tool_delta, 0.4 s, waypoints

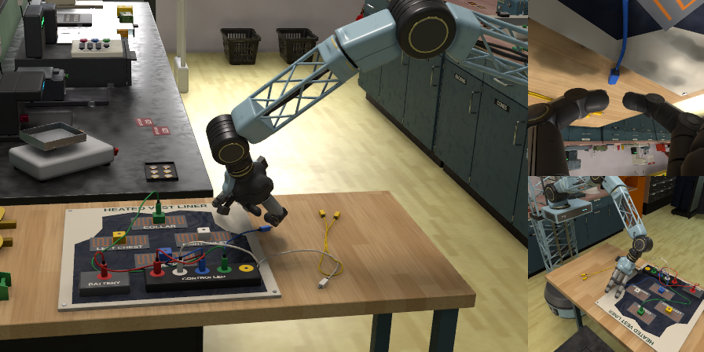R 28 800 1796, 30 83 46, -75 -9 66, 15, tips 0 -21 158, 30 124 157, 0 18 160, -30 124 157. Base. Camera 1701, 1 36 93, 100 -4 0

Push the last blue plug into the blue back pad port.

R512499521511501517501t500500500i500501500m500500501r500500500
